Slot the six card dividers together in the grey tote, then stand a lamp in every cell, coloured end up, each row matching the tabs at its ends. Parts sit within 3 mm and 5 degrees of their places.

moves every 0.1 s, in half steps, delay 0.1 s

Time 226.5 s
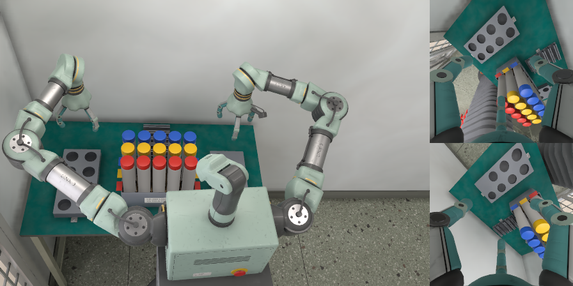C553 R552785483500600500410500456110t500437646i554532646m446532647e618731459 L417784475500600500506500600110t500563647i554469647m446468647e399738407

hold
hold
hold
hold
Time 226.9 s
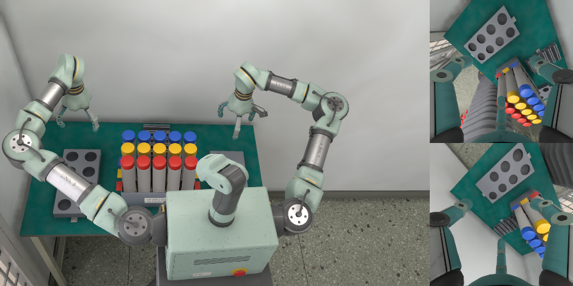C553 R552785484500600500410500456110t500437646i554532646m446532647e618731459 L417784475500600500506500600110t500563647i554469647m446468647e399738407

hold
hold
hold
hold
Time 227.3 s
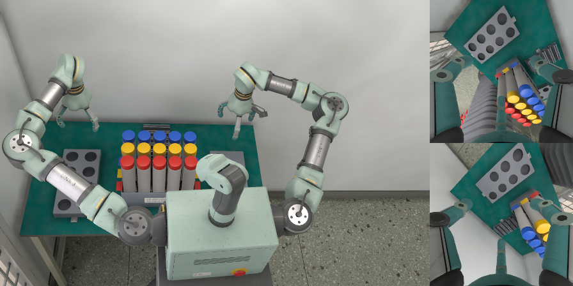C553 R552785484500600500410500456110t500437646i554532646m446532647e618731459 L417784475500600500506500600110t500563647i554469647m446468647e399738407

done
